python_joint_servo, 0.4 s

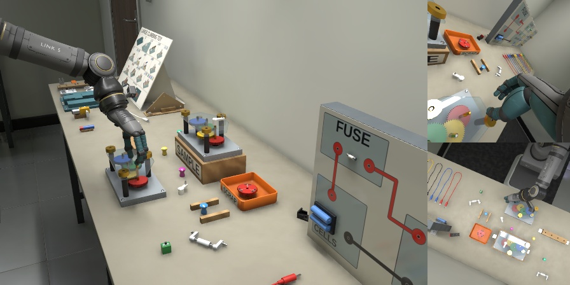R joints -40 19 -36 100 -29 60 92, 498 -33 917, 0 0 -100, 31 -95 0, 27, tips 13 20 104, 18 59 105, 3 61 105. Torso joints 443. Base. Camera 315 -887 1321, 38 84 -40, 91 -41 -1
arm.servo_j([-0.698, 0.325, -0.634, 1.748, -0.510, 1.042, 1.600])
arm.gripper.move(0.027)
arm.move_thumb(0.013, 0.020, 0.104)
arm.move_index(0.018, 0.059, 0.105)
arm.move_middle(0.003, 0.061, 0.105)
torso.move(0.443)
base.move(0.000, 0.000, 0.000)

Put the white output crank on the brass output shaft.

arm.servo_j([-0.448, 0.663, -0.528, 1.413, -0.342, 0.878, 1.329])
arm.gripper.move(0.026)
arm.move_thumb(0.013, 0.019, 0.104)
arm.move_index(0.018, 0.058, 0.105)
arm.move_middle(0.003, 0.059, 0.105)
